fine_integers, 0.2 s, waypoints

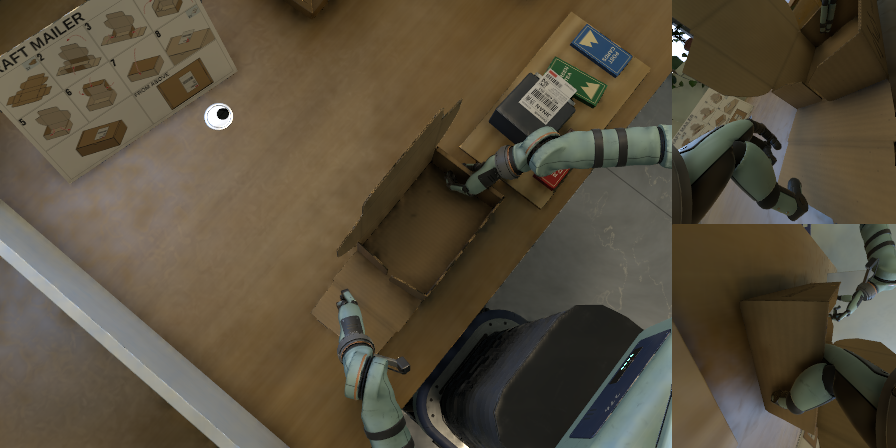R 484 -221 30, 67 -6 -74, -1 100 -9, 5, tips 9 31 104, 17 49 104, 4 49 104. L 467 148 44, 16 1 -99, -78 62 -12, 29, tips 13 -11 91, 13 -68 91, 5 -37 62. Base. Camera 413 255 1422, 13 -17 -98, -77 -64 0
48415,-22079,3022,-507,24121,-1049,506,934,3127,10362,1732,4908,10403,392,4877,10447,46684,14839,4423,-13110,26910,-921,2851,1292,-1112,9087,1316,-6763,9136,541,-3683,6211,0,0,0

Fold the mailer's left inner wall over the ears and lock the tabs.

48393,-22174,2310,-572,24026,-1054,34,1369,4339,9967,1728,4304,10215,405,4574,10312,46860,16908,2131,-13662,26541,-833,2860,1297,-1058,9074,1250,-6805,9133,540,-3680,6136,7,-8,-1
